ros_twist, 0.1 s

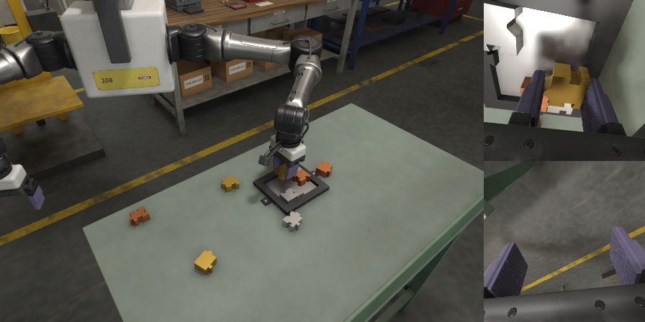R 529 -240 99, 0 0 -100, 0 -100 0, 94. L 460 462 55, 0 0 -100, -89 -45 0, 42. Base. Camera 1139 226 690, -75 12 -65, 16 99 0

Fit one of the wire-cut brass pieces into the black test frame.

right_twist: {linear: {x: 0.000, y: 0.000, z: 0.000}, angular: {x: 0.00, y: 0.00, z: 0.00}}
right_gripper: {position: 0.094}
left_twist: {linear: {x: 0.005, y: 0.003, z: -0.035}, angular: {x: 0.00, y: 0.00, z: 0.00}}
left_gripper: {position: 0.032}
cmd_vel: {linear: {x: 0.000, y: 0.000}, angular: {z: 0.00}}
